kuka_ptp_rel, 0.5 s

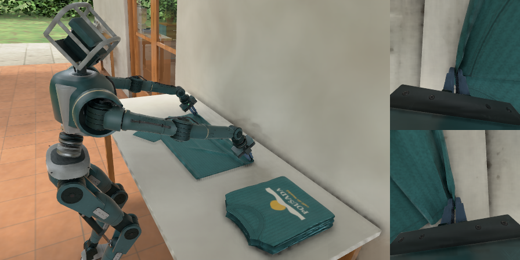R joints 78 21 -97 30 -93 38 -76, 751 -295 28, 60 1 -80, 80 -1 60, 5. L joints 76 21 -92 24 89 -39 -84, 753 318 26, 60 -1 -80, -80 -2 -60, 6. Torso joints 366. Base. Camera -80 -1186 757, 44 78 -45, 89 -46 6

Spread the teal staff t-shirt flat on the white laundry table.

R: PTP_REL {A1 0.10, A2 -0.80, A3 0.56, A4 -1.62, A5 0.88, A6 0.89, A7 -1.54}
R: GRIP(22.2)
L: PTP_REL {A1 0.18, A2 -0.02, A3 0.17, A4 -0.14, A5 0.04, A6 -0.25, A7 -0.21}
L: GRIP(21.6)
